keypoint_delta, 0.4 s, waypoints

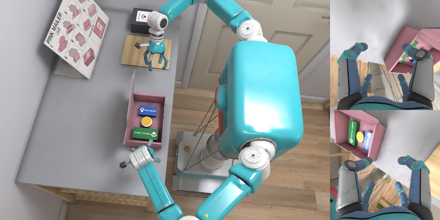R 8 1106 739, -3 88 -47, 49 42 77, 76, tips 0 -44 123, 45 0 123, 0 45 123, -44 0 123. L -26 1151 314, 4 95 32, -93 -8 36, 98, tips 0 56 123, 56 0 124, 0 -56 123, -56 0 123. Base. Camera 2115, 4 91 41, 100 -5 0

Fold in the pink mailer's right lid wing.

R493506548453481498536467420t500500500i499500500m500500500r500500500 L489530501474526425518464597t500512500i512500500m500489500r489500500 B500500500
